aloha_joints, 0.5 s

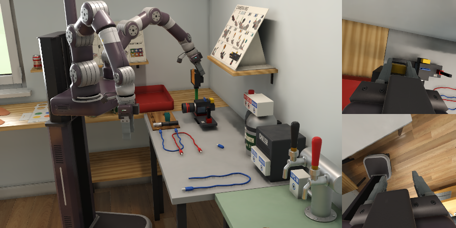R joints 38 -2 47 106 0 30 -45, 292 -367 228, 0 1 -100, 12 -99 -1, 71. L joints 50 36 21 73 25 30 -49, 457 585 255, 40 15 -90, 35 -94 0, 38. Torso joints 738. Base. Camera 747 -1725 766, -20 93 -31, 98 19 -4
[0.870, 0.632, 0.365, 1.276, 0.440, 0.520, -0.861, 0.40, 0.660, -0.040, 0.813, 1.850, 0.006, 0.525, -0.787, 0.76, 0.738, 0.000, 0.000, 0.000]

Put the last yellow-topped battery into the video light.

[0.868, 0.634, 0.364, 1.274, 0.437, 0.521, -0.857, 0.53, 0.660, -0.040, 0.813, 1.850, 0.006, 0.525, -0.787, 0.76, 0.738, 0.000, 0.000, 0.000]
